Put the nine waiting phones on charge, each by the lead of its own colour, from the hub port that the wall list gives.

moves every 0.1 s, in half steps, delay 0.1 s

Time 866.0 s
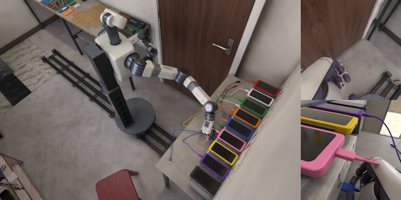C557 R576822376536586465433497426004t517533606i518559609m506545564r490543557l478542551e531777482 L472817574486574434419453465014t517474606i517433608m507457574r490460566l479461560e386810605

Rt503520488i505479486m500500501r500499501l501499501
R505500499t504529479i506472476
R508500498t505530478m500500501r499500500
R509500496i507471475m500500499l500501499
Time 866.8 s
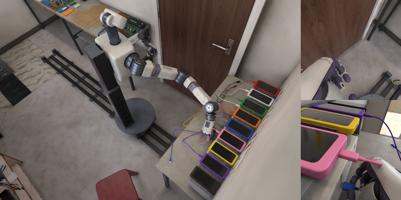C557 R577822375536586464433497426002t515536605i518562609m506545563r490543557l478542551e531777481 L472817574486574434419454465014t517474606i517433608m507457574r490460566l479461560e386810605

hold
hold
R511502502495500504500
R514504503492500507500
R515504502493498505500
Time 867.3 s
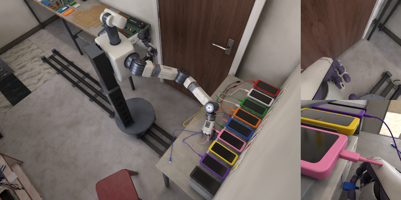C557 R578822375535586463433496426002t515537605i518562609m506545563r490543557l478542551e531778480 L472817574486574434419454465014t517474606i517433608m507457574r490460566l479461560e386810605

R516504500496498502500
R515502497
R516502496
Rt506525481r500500499
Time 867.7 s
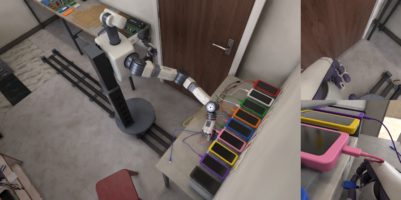C557 R578822375532586460432492427001t515538604i517564609m506545563r490543557l478542551e530779480 L472817574486574434419454465014t517474606i517433608m507457574r490460566l479461560e386810605

hold
hold
hold
R513502501
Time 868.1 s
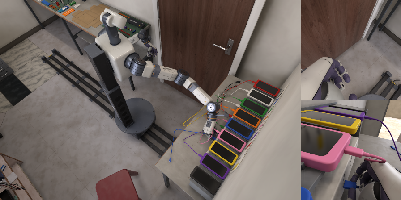C557 R579822375533586460432492427001t515539604i517564609m506545563r490543556l478542551e531779479 L472817574486574434419454465014t517474606i517433608m507457574r490460566l479461560e386810605

R514502499
R515502497
R516502496
R519500495
hold
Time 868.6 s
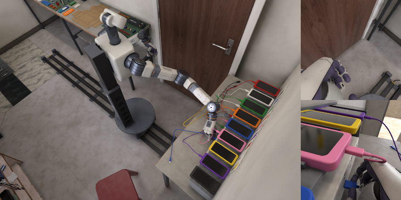C557 R579822375532586460432492427000t515539604i517565609m506545563r490543556l478542551e531779479 L472817574486574434419454465014t517474606i517433608m507457574r490460566l479461560e386810605

hold
hold
hold
R518500497
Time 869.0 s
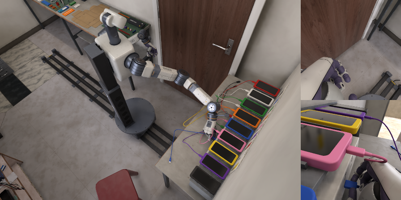C557 R579822375532586460432492427000t514540604i517565609m506545563r490543556l478542551e531779478 L472817574486574434419454465014t517474606i517433608m507457574r490460566l479461560e386810605

hold
R519500495
hold
hold
R504500493500498500500t508523483i508467476
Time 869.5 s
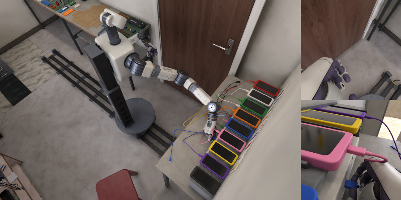C557 R579822375532586460432492427000t514540604i517565609m506545563r490543556l478542551e531779478 L472817574486574434419454465014t517474606i517433608m507457574r490460566l479461560e386810605

R493498492500500500500t506516489i506472482m500500502r500499502l500499501
R492498491t504501499i502488494m500499507r500499504l501499503
Rt503489502i500502498m500499509r500497507l501497506
Rt502489503i499506499m500500506r500498508l501498507
